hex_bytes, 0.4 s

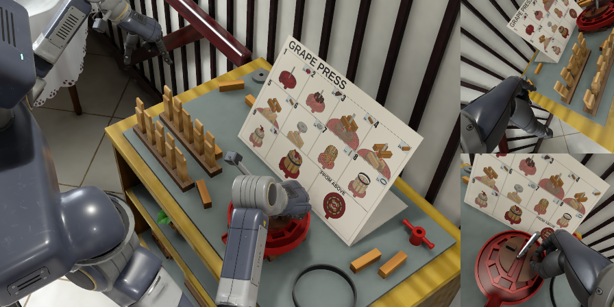R 108 1030 746, -10 99 14, 82 0 58, 1, tips 15 35 124, 17 56 126, 6 45 62, -11 43 56, -22 42 51. L -208 962 1175, 0 100 0, -100 0 0, 65, tips 15 9 124, 15 -99 126, 6 -44 74, -10 -40 66, -22 -39 60. Base. Camera 1143, 0 75 66, 100 0 0

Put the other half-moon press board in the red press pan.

81E8088927ED7E78DBFFF81480380A800800800800800800800800800800800800800800800800800800509800800800800800800800800800800800800800800800800800800
